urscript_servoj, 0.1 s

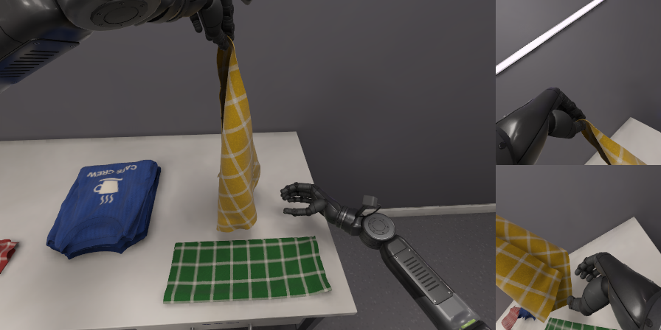R joints 2 37 -17 101 108 -32 9, 439 -131 975, 3 98 -17, 100 -3 0, 44, tips 15 17 124, 21 76 125, 4 76 125, -13 77 122, -28 79 109. L joints 103 29 -63 115 49 -84 63, 472 10 1376, 54 -20 -82, -77 27 -58, 0, tips 14 -37 125, 20 -51 126, 4 -48 126, -12 -47 122, -27 -49 109. Torso joints 390. Base. Head -3 45. Camera 73 -5 1485, 71 -4 -70, -5 -100 0
servoj([0.0377, 0.6377, -0.2930, 1.7653, 1.8897, -0.5555, 0.1607]) # right
rq_move(138) # right
set_thumb([0.015, 0.017, 0.124]) # right
set_index([0.021, 0.076, 0.125]) # right
set_middle([0.004, 0.076, 0.125]) # right
set_ring([-0.013, 0.077, 0.122]) # right
set_little([-0.028, 0.079, 0.109]) # right
servoj([1.8005, 0.5040, -1.1020, 2.0154, 0.8517, -1.4730, 1.1037]) # left
rq_move(255) # left
set_thumb([0.014, -0.037, 0.125]) # left
set_index([0.020, -0.051, 0.126]) # left
set_middle([0.004, -0.048, 0.126]) # left
set_ring([-0.012, -0.047, 0.122]) # left
set_little([-0.027, -0.049, 0.109]) # left
set_torso([0.390])
set_base([0.000, 0.000, 0.0000])
set_head([-0.0513, 0.7805])

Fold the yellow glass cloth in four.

rq_move(139) # right
set_thumb([0.017, -0.060, 0.117]) # left
set_index([0.020, -0.040, 0.122]) # left
set_middle([0.005, -0.042, 0.123]) # left
set_ring([-0.012, -0.048, 0.122]) # left
set_base([0.000, 0.000, 0.0001])
